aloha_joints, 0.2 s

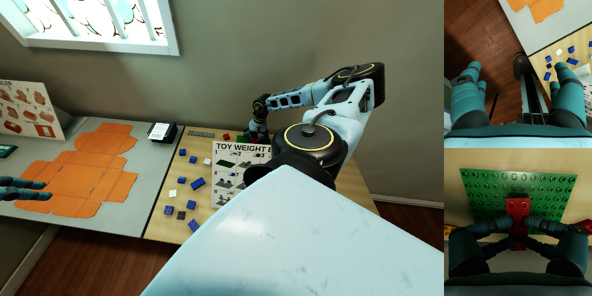R joints 72 101 -111 95 -89 53 139, 272 -564 828, -2 2 -100, 84 55 -1, 14, tips 19 -15 109, 19 15 110, -19 14 109, -19 -14 109. L joints 111 42 -94 100 -72 97 -31, 457 152 1144, 0 0 -100, 0 -100 0, 112, tips 19 66 131, 19 -66 131, -19 -66 131, -19 66 131. Torso joints 749. Base. Head -52 54. Camera 97 -60 1440, 36 -46 -81, -79 -62 0
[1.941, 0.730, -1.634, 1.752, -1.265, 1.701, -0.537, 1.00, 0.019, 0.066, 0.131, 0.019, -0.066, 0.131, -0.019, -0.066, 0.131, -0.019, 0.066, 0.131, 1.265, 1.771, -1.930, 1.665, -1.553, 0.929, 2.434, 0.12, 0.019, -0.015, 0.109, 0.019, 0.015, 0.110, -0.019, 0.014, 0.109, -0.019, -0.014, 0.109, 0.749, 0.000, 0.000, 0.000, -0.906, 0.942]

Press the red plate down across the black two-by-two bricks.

[1.940, 0.729, -1.635, 1.750, -1.265, 1.701, -0.538, 1.00, 0.019, 0.066, 0.131, 0.019, -0.066, 0.131, -0.019, -0.066, 0.131, -0.019, 0.066, 0.131, 1.252, 1.771, -1.961, 1.646, -1.518, 0.855, 2.443, 0.00, 0.019, -0.007, 0.104, 0.019, 0.003, 0.101, -0.019, 0.004, 0.101, -0.019, -0.004, 0.102, 0.749, 0.000, 0.000, 0.000, -0.904, 0.941]
